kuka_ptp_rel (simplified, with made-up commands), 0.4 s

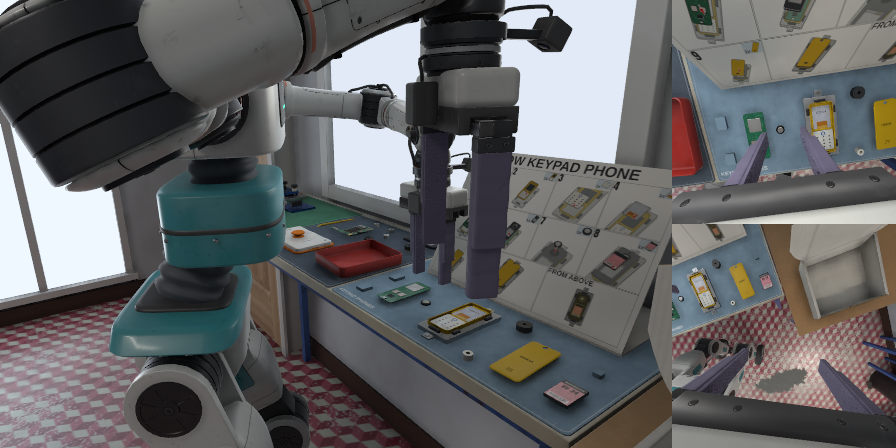R joints 118 89 -95 123 -77 109 -144, 312 -400 1033, 0 0 -100, 0 -100 0, 128. L joints 84 13 -96 96 -98 83 -67, 406 -8 850, 1 -1 -100, 47 -88 1, 58. Torso joints 356. Base. Camera 171 -805 1187, 7 96 -28, 100 -8 -3

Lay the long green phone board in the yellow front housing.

L: PTP_REL {A1 -1.47, A2 8.52, A3 -2.32, A4 12.11, A5 -3.51, A6 -1.51, A7 4.14}
